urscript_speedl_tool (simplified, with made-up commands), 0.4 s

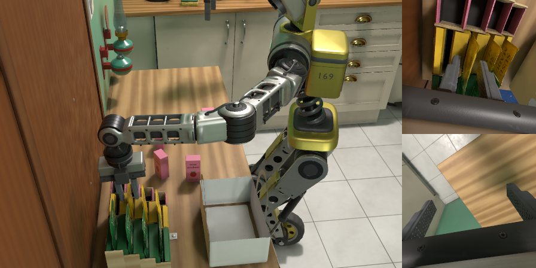R 36 641 1714, 0 100 0, -21 0 -98, 110. L -191 802 831, 8 100 1, 99 -8 11, 27. Base. Camera 949, 0 59 81, 100 0 0

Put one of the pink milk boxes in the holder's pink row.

right: speedl(in_tool([0.000, 0.000, 0.000, 0.00, 0.00, 0.00]), a=5)
right: rq_move(0)
left: speedl(in_tool([0.194, 0.014, -0.068, 0.02, 0.03, -0.38]), a=5)
left: rq_move(193)
set_base([0.000, 0.000, 0.000])
